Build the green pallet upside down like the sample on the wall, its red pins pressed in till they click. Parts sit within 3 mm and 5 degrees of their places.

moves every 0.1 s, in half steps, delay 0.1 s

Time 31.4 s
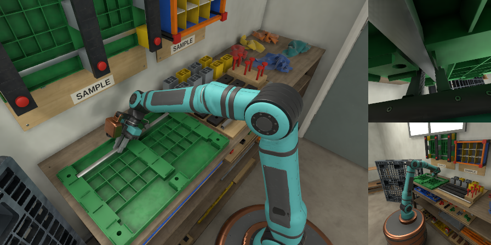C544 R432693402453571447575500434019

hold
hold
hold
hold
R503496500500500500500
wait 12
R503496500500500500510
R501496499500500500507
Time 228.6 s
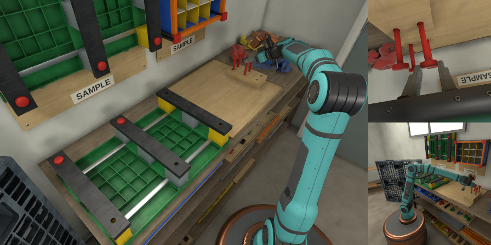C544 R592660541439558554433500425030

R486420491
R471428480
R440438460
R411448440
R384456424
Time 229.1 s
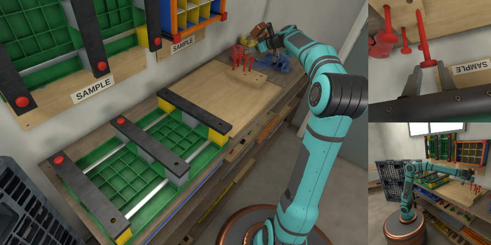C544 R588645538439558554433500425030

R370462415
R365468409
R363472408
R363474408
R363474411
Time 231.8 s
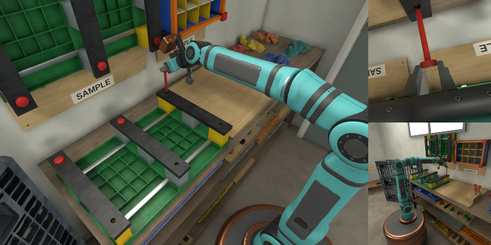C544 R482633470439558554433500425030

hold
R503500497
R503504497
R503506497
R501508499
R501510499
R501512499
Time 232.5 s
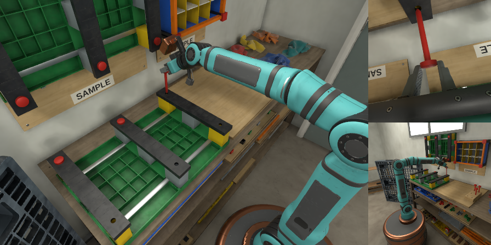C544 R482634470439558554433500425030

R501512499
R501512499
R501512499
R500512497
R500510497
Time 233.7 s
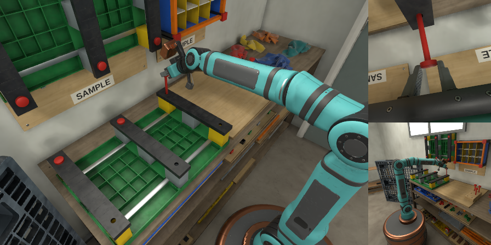C544 R482639470440558554433500426030

R501552499500528500500
R501556499501532499500
R501556499501534499500
R501556498502532501500
R503552500502522501500
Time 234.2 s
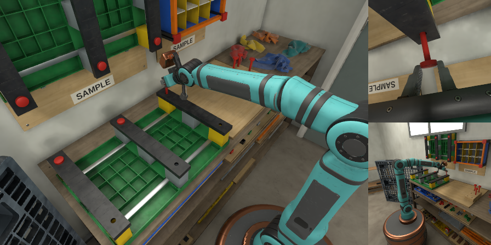C544 R482651470452559565420500441030

R503548499
R503540499
R501532498
R501522498
R501514498500500500510
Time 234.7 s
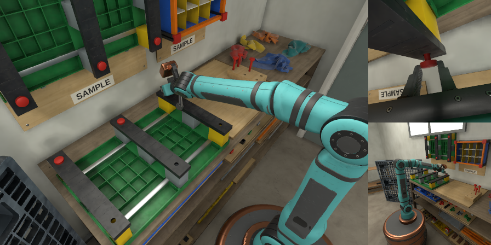C544 R482661470458558570414500448030

hold
hold
hold
R501494498
R501480498497500498500
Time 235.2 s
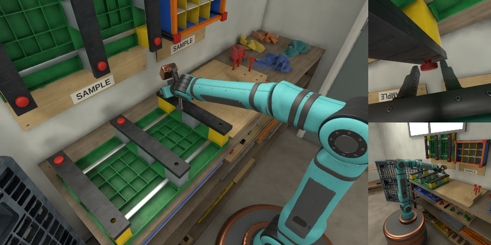C544 R482663470458558570414500448040

R502466501495500497500
R502462501493500496500
R502468501495500497500
hold
R501490498498500499500
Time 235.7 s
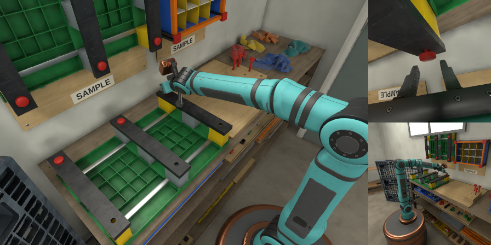C544 R482658470459561568414500448040

R501496498
R501498498500500500473
hold
hold
hold
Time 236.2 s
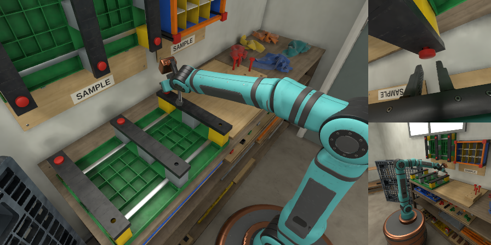C544 R482657470460562567414500449015

R501498498
R501506498
R501514498
R501522498
R501522498
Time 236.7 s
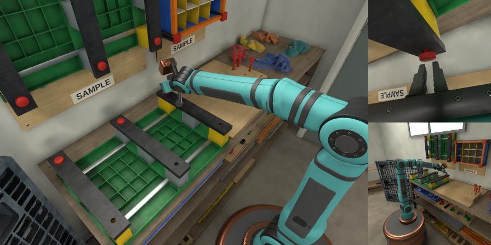C544 R482659470460562567414500448013

R500522500498500499500
R502526501497500498500
R501530503495500497500
R500534504
R498536503495500497500
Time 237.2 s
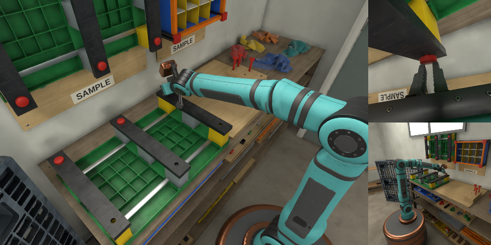C544 R482661470459562567414500448013

R498532503495500497500
hold
R501528503
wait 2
R499524502
R502498501497500498500
R506470501500500500500
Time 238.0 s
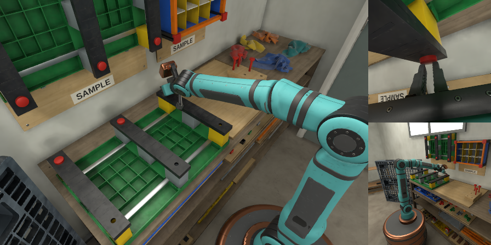C544 R482662470459562567414500448013

R525454513502498501500
R548446524502498501529
R580460546502496501500
R602476567502492501500
R620488579502492501500
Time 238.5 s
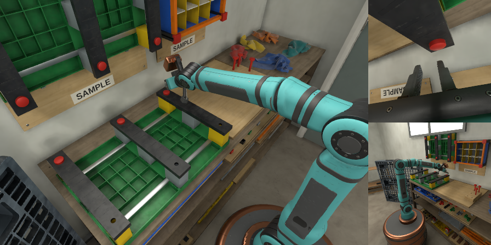C544 R489655475458561567415500447041

R629490585502490501500
R632494587503490499500
R632496587503490499500
R632498586503492500500
R632498587502492501500
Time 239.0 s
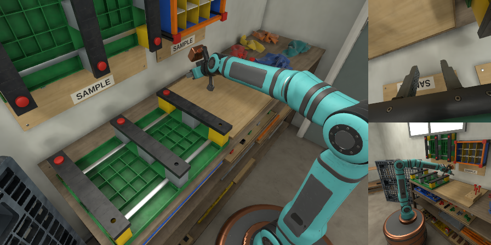C544 R516654493453561564419500441042

R632498587502492501500
R633498587503490500500
R631500586503490500500
R631498586503490500500
R632500586502492501500
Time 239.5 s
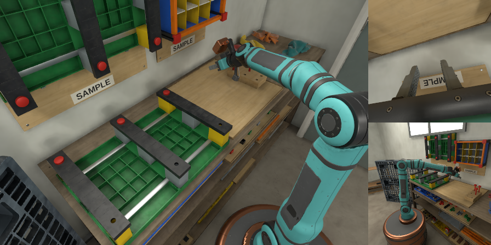C544 R544654512448560561424500435042

R632498586502492501500
R631498585501492501500
R631498585503492500500
R631502586503492500500
R628502583503492500500
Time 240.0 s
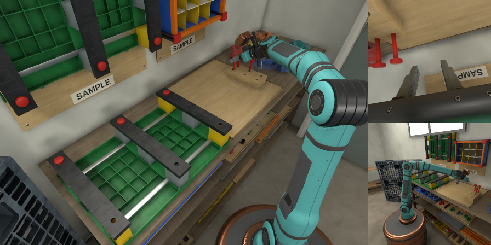C544 R573654532443559558428500430042

R617504578501492501500
R605504568500492500500
R579504552500494500500
R557504535
R529500517
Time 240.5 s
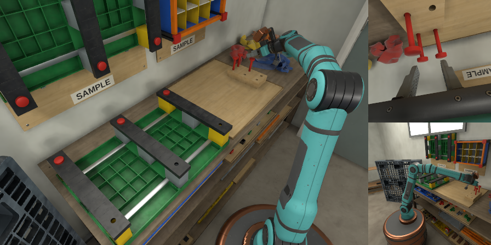C544 R598656548440558554433500426042

hold
hold
R500496497
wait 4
R497496497
hold
hold
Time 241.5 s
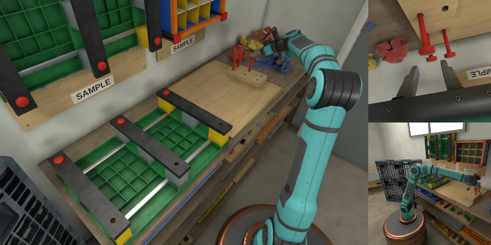C544 R602656551439558554433500426042

hold
R499508496
R500522494
R499532496
R500532497
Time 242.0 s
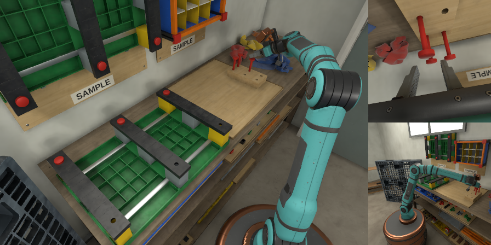C544 R601659551439558554433500426042

R500520497
R500508497
hold
hold
R500498497500498500479
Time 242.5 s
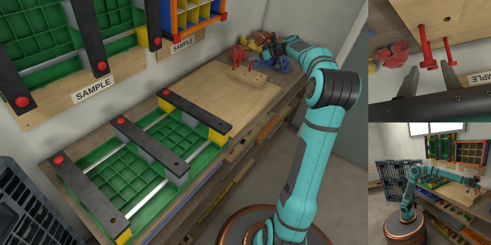C544 R601663550439558554433500426042

hold
hold
hold
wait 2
R500480497
R500460497
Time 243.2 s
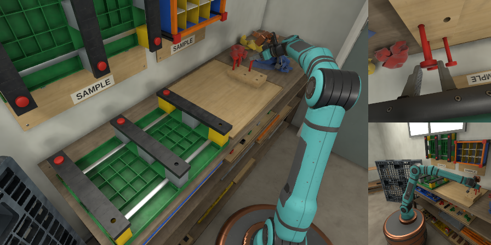C544 R601663550439558554434500425030

R499436496
R498424494
R494426487
R486436475
R468450446
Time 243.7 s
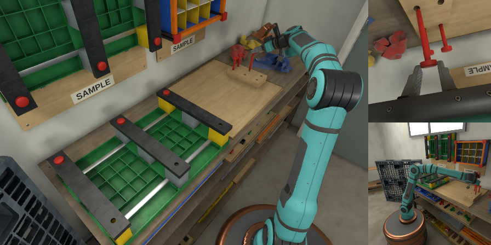C544 R601650549439558554434500425030

R450462419
R433468391
R423472376
R417476368
R414476365500500500500
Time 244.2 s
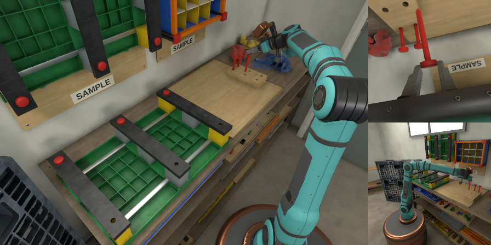C544 R588643530439558554434500425030

R416478363
R416476363
R416476364
R415476364
R416476364
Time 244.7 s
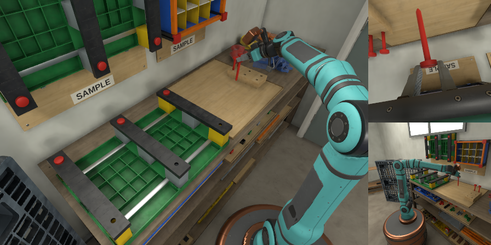C544 R570638501439558555433500425030

R415476364
R415474364
R415476364
R415476364
R415478364
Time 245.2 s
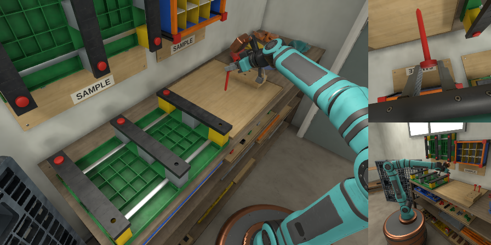C544 R551634472439558555433500425030

R415480364
R414482365
R417484365
R417484365
R421486370
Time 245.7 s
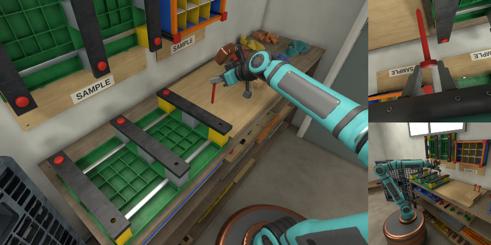C544 R532630443440558555433501426030

R423488376
R428492384
R431494390
R432494394
R433496396
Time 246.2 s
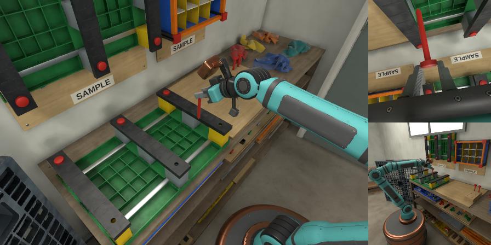C544 R516628417440558555433501426030

R435498397
R436500399
R435500400
R435500400
R433500399
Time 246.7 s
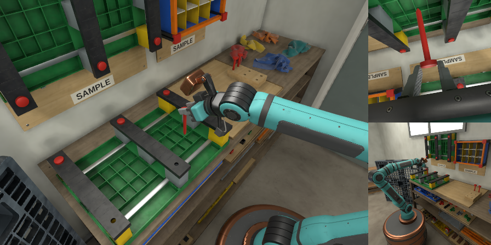C544 R502628395439558555433501425030

R431500396
R429500391
R427500388
R426500384
R419500377
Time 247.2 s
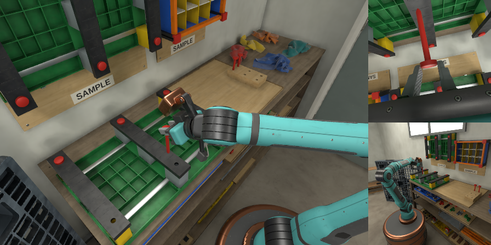C544 R487628372439558555433500425030

R415500369
R413502366
R411502365
R411504365
R411508365
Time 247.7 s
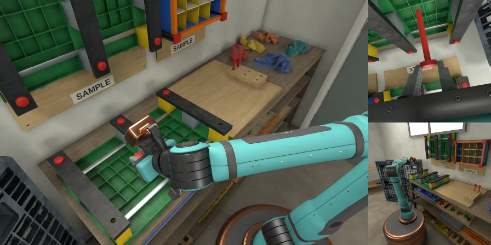C544 R469629344439558554434500425030

R419512374
R430516388
R445514415
R462510440
R481506466
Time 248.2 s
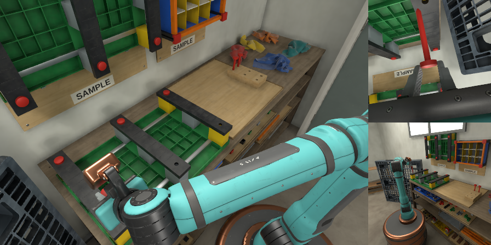C544 R453632320439558554433500425030

hold
hold
hold
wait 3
R505498503
hold
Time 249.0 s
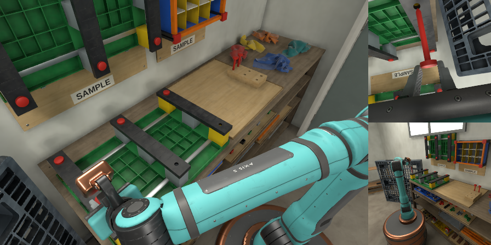C544 R452632317439558554434500425030

hold
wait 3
R501500499
R500504500
R500508500
R503510500
